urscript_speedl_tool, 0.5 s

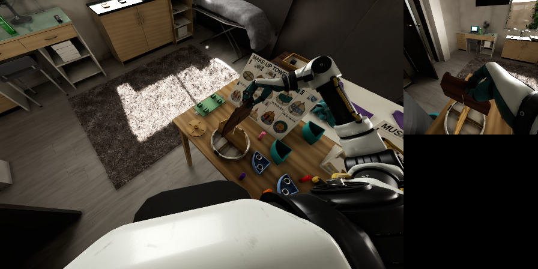R 177 424 396, -53 76 -38, -74 -20 64, 0, tips 14 39 124, 20 55 126, 5 53 124, -13 50 122, -27 50 109. Base. Head -11 59. Camera 721, 0 86 52, 100 0 0

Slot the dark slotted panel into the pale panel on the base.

speedl(in_tool([-0.034, -0.011, 0.040, 0.01, 0.00, 0.05]), a=5)
rq_move(255)
set_thumb([0.003, 0.000, 0.000])
set_index([-0.001, -0.002, -0.001])
set_middle([0.001, 0.000, 0.002])
set_ring([0.000, 0.000, 0.000])
set_little([0.000, 0.000, 0.000])
set_base([0.000, 0.000, 0.000])
set_head([0.00, 0.00])
